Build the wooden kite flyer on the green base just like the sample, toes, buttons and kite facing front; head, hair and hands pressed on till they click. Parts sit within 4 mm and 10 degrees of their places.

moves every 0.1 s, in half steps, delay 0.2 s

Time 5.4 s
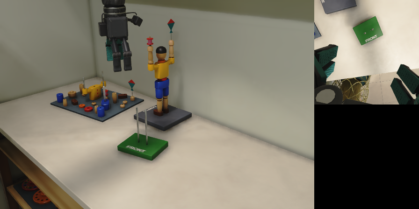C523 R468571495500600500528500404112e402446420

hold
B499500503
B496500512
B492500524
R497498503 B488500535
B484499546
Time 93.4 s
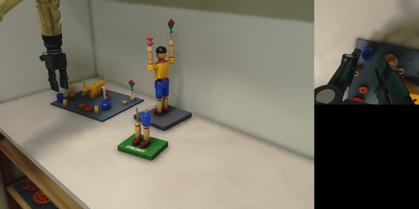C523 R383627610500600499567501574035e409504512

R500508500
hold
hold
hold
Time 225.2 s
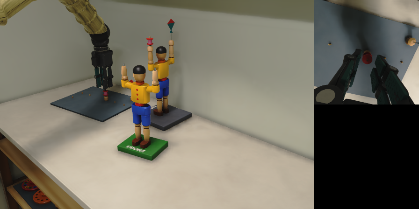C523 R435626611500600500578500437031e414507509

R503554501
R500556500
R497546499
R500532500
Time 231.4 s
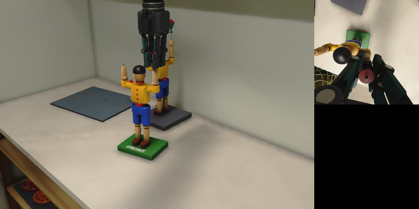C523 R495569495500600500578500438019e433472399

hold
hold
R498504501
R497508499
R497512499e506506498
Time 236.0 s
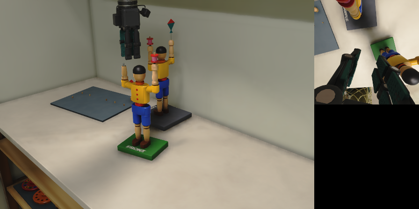C523 R473572533500600499533499406036e420461440

R488558609503542501500
R490558610502540499500
R492556610502540499500
R493556612502540499497
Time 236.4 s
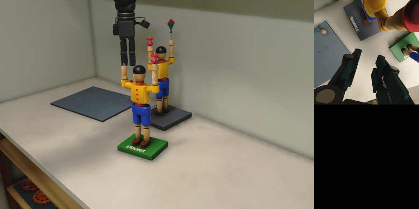C523 R469585557499600499501499400033e417469467

R495558611501540497500e485574602
R494558609503542497500
R495556607504540499500
R495552600502536499500
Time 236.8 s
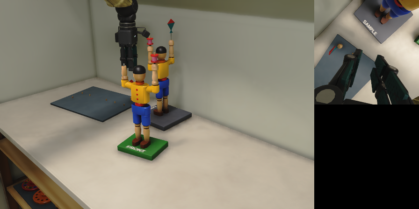C523 R468597582499600499471498404030e413484491

R497542582501530497500
R497532561501522497497
R497522533504514499500
R501520515
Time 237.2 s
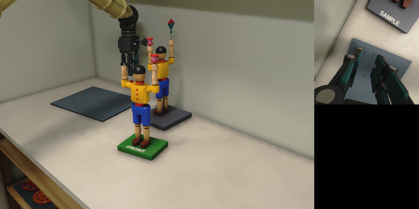C523 R466609603499600499446499416030e409502510

R503512503502502499500
R500508500
R500502500
hold
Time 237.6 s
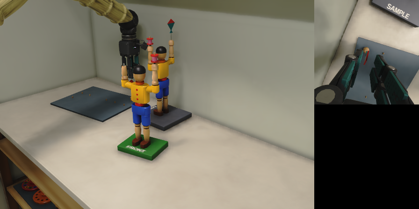C523 R466613608500600500441500420027e409508514

hold
R500500500
hold
hold
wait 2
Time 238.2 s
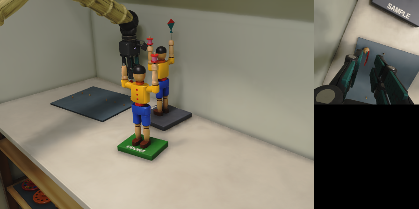C523 R466614608500600500441500420027e409508514

R499500498
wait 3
R501520502
R499544503
R499566503
R501576502
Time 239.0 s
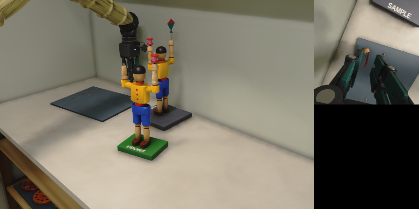C523 R466617608500600500441500420027e409509514

R500580500
R500574500e512542508
R499556498
R499536498
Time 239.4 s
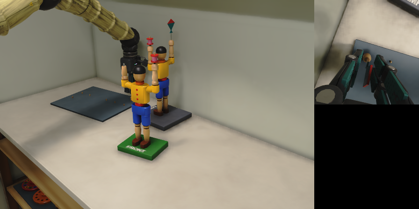C523 R466634609499600500441500420027e411519518

R497518499
R497510499
hold
R500500500
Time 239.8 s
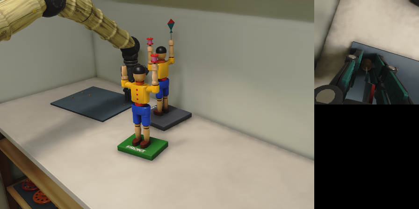C523 R466641608500600500441500420027e412524519

hold
hold
R498498501500502500483
hold
hold
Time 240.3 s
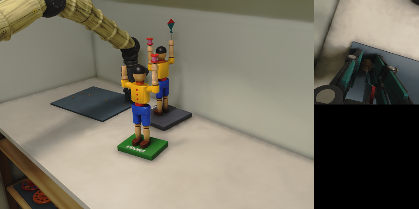C523 R466641608500600500440500420027e412524519

R500500500
R500492500
R500476500
R500454496
R499434485500498500500
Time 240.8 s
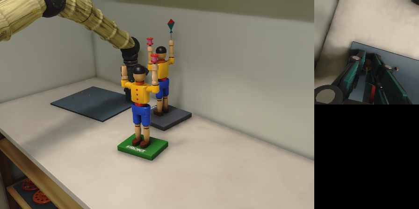C523 R466641609500600500440500420017e412524519

R500420466
R501416440
R504420419498498501500
R503426407e506402430
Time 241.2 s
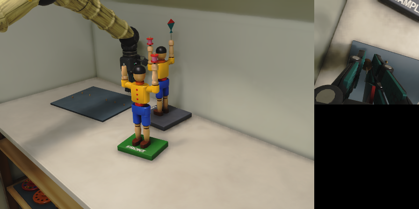C523 R466628605500600501441501420017e411512515

R503430401498498501500
R504430398498496501500
R504430398
R504428398498498501500
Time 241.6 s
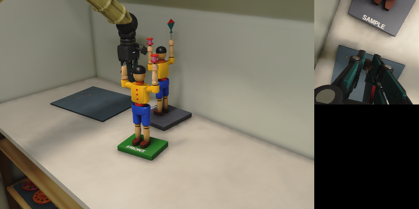C523 R467611585500600501442501419017e411490499

R504430398498498501500
R504430398e494434410
R504430398496496501500
R505430400
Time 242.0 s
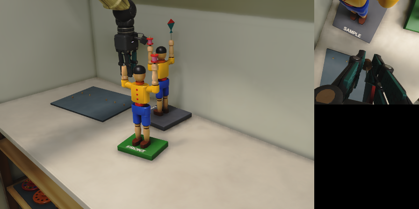C523 R468596563501600501444501417017e409472481

R505430400498498501500
R505428400498498501500
R504428398498498501500e482454402
R504430398498496501500
